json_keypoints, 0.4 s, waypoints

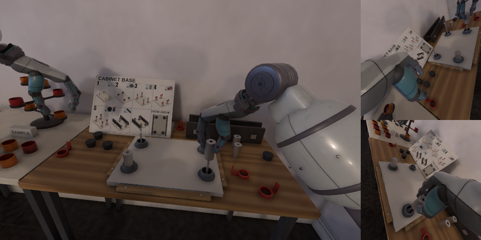R 725 -58 149, 0 0 -100, 50 86 0, 21, tips 21 38 152, 34 80 154, 8 79 154. L 612 458 219, -1 -1 -100, -92 38 0, 52, tips 21 -22 154, 34 -94 155, 9 -94 154. Camera 282 -114 436, 85 32 -43, 38 -93 5
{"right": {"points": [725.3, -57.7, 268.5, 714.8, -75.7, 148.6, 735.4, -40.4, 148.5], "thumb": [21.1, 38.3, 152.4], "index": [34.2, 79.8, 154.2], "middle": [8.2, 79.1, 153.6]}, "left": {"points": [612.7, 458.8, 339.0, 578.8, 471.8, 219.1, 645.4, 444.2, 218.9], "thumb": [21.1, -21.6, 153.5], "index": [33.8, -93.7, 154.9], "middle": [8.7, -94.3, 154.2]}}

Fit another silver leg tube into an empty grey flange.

{"right": {"points": [725.4, -58.5, 248.0, 718.7, -70.2, 128.0, 731.9, -47.6, 128.0], "thumb": [24.6, 67.7, 141.5], "index": [31.5, 63.4, 148.6], "middle": [7.8, 64.9, 147.9]}, "left": {"points": [612.8, 458.6, 339.0, 579.1, 471.5, 219.1, 645.3, 444.1, 218.9], "thumb": [21.2, -21.6, 153.6], "middle": [8.7, -94.4, 154.1]}}
